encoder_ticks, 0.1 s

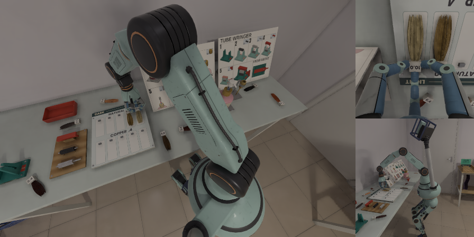R joints -7 29 91 1 54 -33, 497 73 33, -8 3 -100, 78 63 -4, 20, tips 0 -20 145, 18 12 145, -11 7 143. Torso joints 215. Base. Camera 27 165 598, 39 -34 -86, -66 -75 0
1968,2379,3079,2061,2666,1676,20,0,-20,145,18,12,145,-11,7,143,215,0,0,2048

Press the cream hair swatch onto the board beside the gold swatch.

1967,2365,3074,2060,2685,1679,22,0,-22,145,19,13,145,-13,8,143,215,0,0,2048
